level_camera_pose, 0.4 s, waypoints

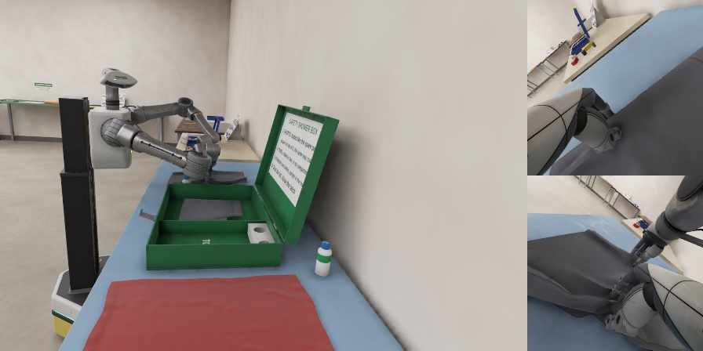R -295 537 1745, 0 100 1, -30 -1 96, 29, tips 15 28 134, 25 74 136, 6 74 136, -11 73 131. L -327 533 1928, 2 100 -8, 18 -8 -98, 0, tips 19 -50 130, 20 -66 135, 6 -65 134, -11 -61 132. Base. Camera 557, 2 26 96, 100 -8 0
R426634686500600501470499596029t500500500i500500500m500500500r500500500 L418633732502600492518492402000t500500500i500500500m500500500r500500500 B500500500

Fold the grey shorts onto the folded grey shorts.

R426636687499600504470496595044t499495500i500510500m500509500r500505500 L418633732502600493518493402000t503471482i502526489m500510495
